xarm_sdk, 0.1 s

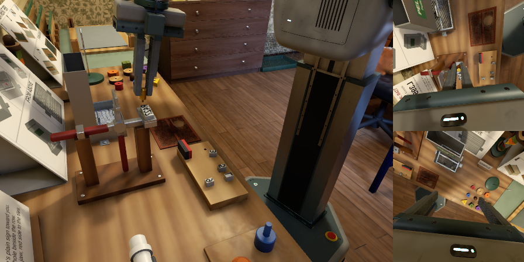R 444 -444 347, 0 0 -100, 0 -100 0, 128. L 566 -125 201, 16 -5 -99, -94 31 -17, 13. Base. Camera 843 357 452, -56 -62 -55, -75 66 3
right.set_servo_cartesian([443.7, -443.6, 347.3, -179.9, 0.1, 0.0])
right.set_gripper_position(850)
left.set_servo_cartesian([566.2, -124.9, 200.8, -170.3, -0.1, -108.4])
left.set_gripper_position(85)
base.move(0.0, 0.0, 0.0)

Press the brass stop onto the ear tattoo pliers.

right.set_servo_cartesian([443.6, -443.9, 347.0, -179.8, 0.1, 0.0])
left.set_servo_cartesian([567.6, -124.2, 198.2, -170.2, -0.2, -108.4])
left.set_gripper_position(0)
base.move(0.0, 0.1, 0.0)
